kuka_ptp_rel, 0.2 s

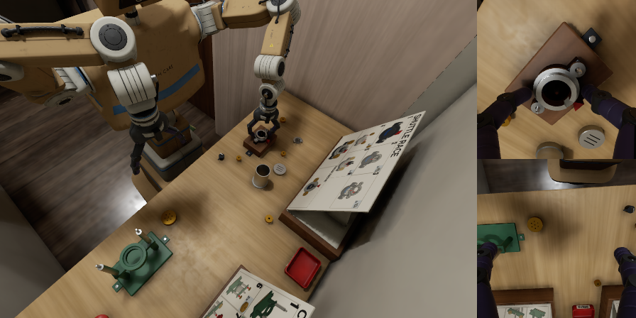R joints 146 15 -116 97 -76 50 75, 368 -176 285, 0 0 -100, 0 100 0, 126, tips 0 -74 146, 0 74 147. L joints 119 23 -127 103 -60 18 37, 405 227 72, 0 0 -100, 63 78 0, 55, tips 0 36 146, 0 -35 147. Torso joints 440. Base. Camera 744 -291 832, -35 40 -85, 69 72 6

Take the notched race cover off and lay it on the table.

L: PTP_REL {A1 0.01, A2 -0.16, A3 0.04, A4 -0.26, A5 -0.04, A6 0.16, A7 -0.06}
L: GRIP(55.2)
